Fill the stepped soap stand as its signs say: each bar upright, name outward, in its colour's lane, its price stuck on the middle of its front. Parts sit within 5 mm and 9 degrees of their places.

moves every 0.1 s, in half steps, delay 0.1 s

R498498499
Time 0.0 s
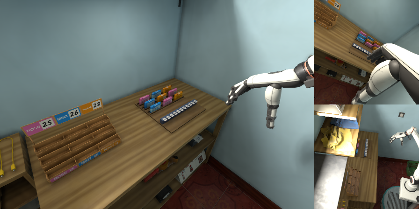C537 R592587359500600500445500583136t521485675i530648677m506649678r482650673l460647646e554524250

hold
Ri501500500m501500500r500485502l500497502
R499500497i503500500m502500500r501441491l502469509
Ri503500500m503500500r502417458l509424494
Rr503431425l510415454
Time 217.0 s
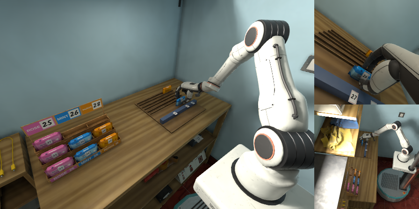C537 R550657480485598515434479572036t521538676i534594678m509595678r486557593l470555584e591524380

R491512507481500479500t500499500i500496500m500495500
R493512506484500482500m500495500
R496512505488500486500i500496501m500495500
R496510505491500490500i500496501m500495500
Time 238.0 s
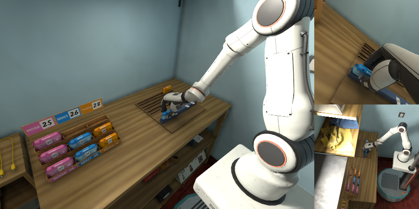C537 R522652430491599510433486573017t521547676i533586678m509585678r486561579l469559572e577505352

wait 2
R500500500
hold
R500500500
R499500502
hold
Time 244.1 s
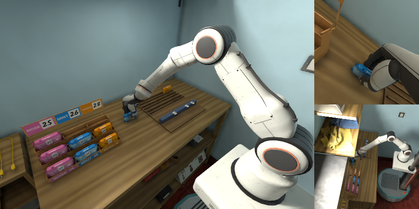C537 R461662434500600500433500574017t521547676i533586678m509585678r486561579l469559572e544528361

R503500499
hold
R503500499
hold
hold
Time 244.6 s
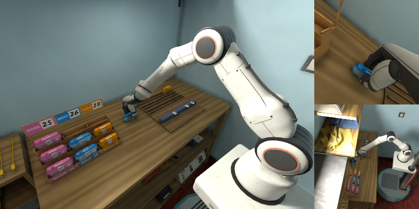C537 R461663434500600500433500574017t521547676i533586678m509585678r486561579l469559572e543528361

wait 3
R502498501
R504498502
hold
hold
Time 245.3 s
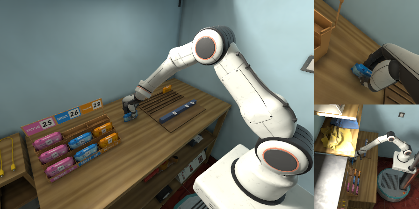C537 R461663434500600500433500574017t521547676i533586678m509585678r486561579l469559572e544528361

hold
Rt501517495m499492497
Rt501513496i499494498m499494497
Rt500504499i500498499m500498499
Rt500499500i500501500m501500500
Rt500499500i500501500m500501500
Rt500499500i500502500m500502500
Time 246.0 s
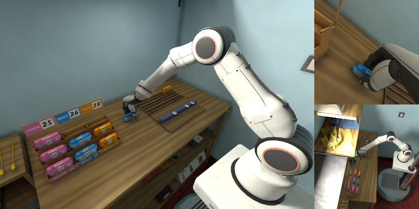C537 R461663434500600500433500574020t521545677i533587678m510586678r486561579l469559572e544528361

Rt500498500i500503500m500503500
hold
Rm500502500r500500501l500500501
Ri500501500m500502500r500499502l500499502
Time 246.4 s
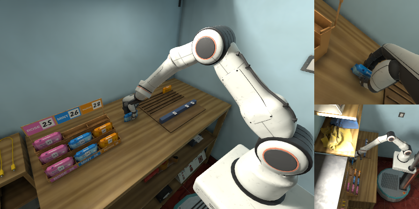C537 R461663434500600500433500574025t521543677i533590678m509589678r486561580l469559573e544528361

Rr500497509l501497507
Rr500498506l501498505
R503492499l502497505
R501486498r500498505l501498504
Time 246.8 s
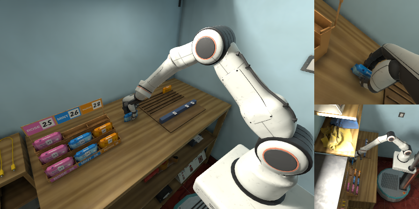C537 R461663434500600500433500574026t521543677i533590678m509591678r486558586l469556579e544528361

R501482498
R503484497r500499504l501500503
R503488499r500500503l501501502
R503494499r500501502
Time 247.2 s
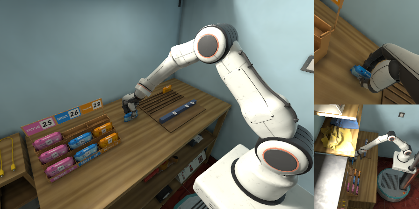C537 R461660434500600500433500574026t521543677i533590678m509591678r486556592l470555583e545526360

Rr500501502l500501502
Rt500503500i500498500m499497500
Rt500505500i500495500m499495500
Rm500495500
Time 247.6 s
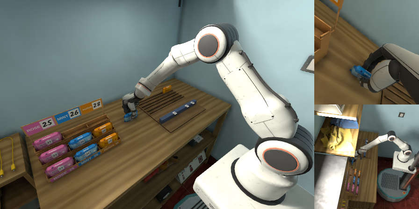C537 R461660434500600500433500574022t521545677i533588678m509588678r486557594l470556585e545526360

Rt500504500i500495500m500495500
Rt501504499i500499499m500498499l500500499
Rt501511497i499496499m500496498r500500496l500500497
Rt502517494i499494497m500494496l501500496
